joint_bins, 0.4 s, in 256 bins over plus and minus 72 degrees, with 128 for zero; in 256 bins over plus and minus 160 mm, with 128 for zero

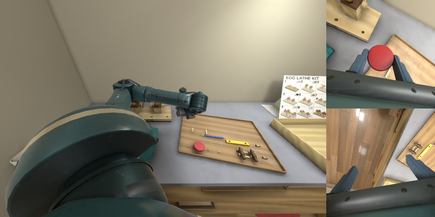R joints 126 22 -105 78 -57 97 -126, 480 -95 334, 0 0 -100, 0 100 0, 110. L joints 73 70 -78 123 42 -107 -64, 433 420 139, 31 62 -72, 93 -37 8, 54. Torso joints 371. Base. Head 57 34. Camera 77 74 497, 45 69 -57, 84 -54 0

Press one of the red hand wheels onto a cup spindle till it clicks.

128 128 128 128 128 128 128 255 131 177 137 141 147 171 134 103 128 128 128 128 128 128
